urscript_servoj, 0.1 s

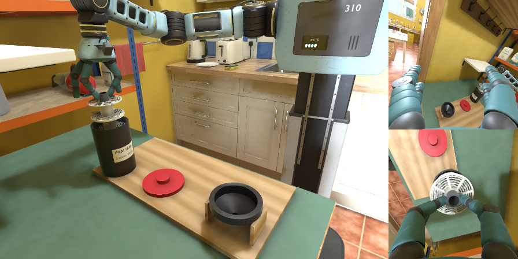R joints 77 66 -58 70 75 -102 20, 520 -508 249, 9 -3 -100, 94 -34 10, 18, tips 17 -17 129, 19 18 132, -19 56 131, -19 -56 131. L joints 44 44 -7 135 -116 63 -51, 486 122 507, 75 -65 -7, -59 -72 35, 112, tips 19 66 131, 19 -66 131, -19 -66 131, -19 66 131. Torso joints 773. Base. Camera 921 17 410, -78 -47 -42, -50 87 -5
servoj([1.3491, 1.1432, -1.0124, 1.2141, 1.3158, -1.7779, 0.3527]) # right
rq_move(213) # right
set_thumb([0.017, -0.017, 0.129]) # right
set_index([0.019, 0.018, 0.132]) # right
set_middle([-0.019, 0.056, 0.131]) # right
set_ring([-0.019, -0.056, 0.131]) # right
servoj([0.7619, 0.7656, -0.1298, 2.3475, -2.0296, 1.0920, -0.8874]) # left
rq_move(0) # left
set_thumb([0.019, 0.066, 0.131]) # left
set_index([0.019, -0.066, 0.131]) # left
set_middle([-0.019, -0.066, 0.131]) # left
set_ring([-0.019, 0.066, 0.131]) # left
set_torso([0.773])
set_base([0.000, 0.000, 0.0000])

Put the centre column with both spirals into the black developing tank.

servoj([1.2319, 1.1726, -1.0228, 1.2476, 1.3380, -1.6573, 0.3662]) # right
rq_move(246) # right
set_thumb([0.018, -0.002, 0.124]) # right
set_index([0.019, -0.002, 0.123]) # right
servoj([0.7618, 0.7660, -0.1287, 2.3498, -2.0300, 1.0929, -0.8855]) # left
set_base([0.000, 0.000, 0.0001])
